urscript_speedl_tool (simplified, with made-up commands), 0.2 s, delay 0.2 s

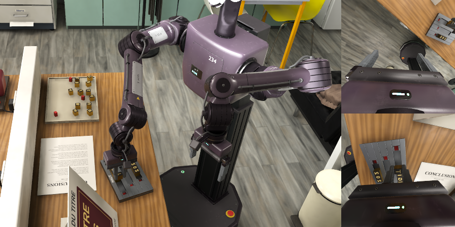R -73 1141 992, 0 100 0, -91 0 -42, 21. L 202 903 847, 0 100 0, -67 0 74, 110. Base. Camera 2029, 6 64 77, 99 -10 0

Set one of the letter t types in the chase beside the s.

right: speedl(in_tool([-0.002, 0.002, 0.012, 0.01, -0.01, -0.01]), a=5)
right: rq_move(255)
left: speedl(in_tool([0.000, 0.002, -0.001, 0.00, 0.00, 0.00]), a=5)
left: rq_move(0)
set_base([0.000, 0.000, 0.00])
